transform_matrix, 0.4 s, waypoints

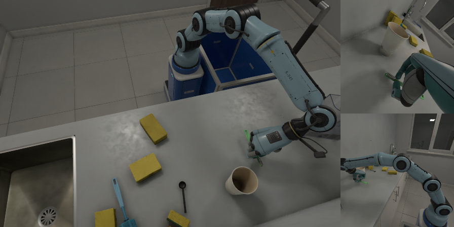R 227 778 32, 0 1 -100, 100 -6 0, 2, tips 20 40 129, 22 65 131, 8 54 75, -12 50 67, -26 49 61. Camera 628 914 756, -15 -49 -86, -97 26 2
matrix: 0.056 0.998 -0.001 0.227 0.998 -0.056 0.005 0.778 0.005 -0.001 -1.000 0.032; gripper: 0.002; thumb: 0.020 0.040 0.129; index: 0.022 0.065 0.131; middle: 0.008 0.054 0.075; ring: -0.012 0.050 0.067; little: -0.026 0.049 0.061

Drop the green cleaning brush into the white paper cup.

matrix: -0.179 0.963 -0.203 0.237 0.934 0.231 0.273 0.790 0.310 -0.141 -0.940 0.115; gripper: 0.000; thumb: 0.021 0.048 0.125; index: 0.023 0.058 0.126; ring: -0.012 0.051 0.067; little: -0.025 0.049 0.061
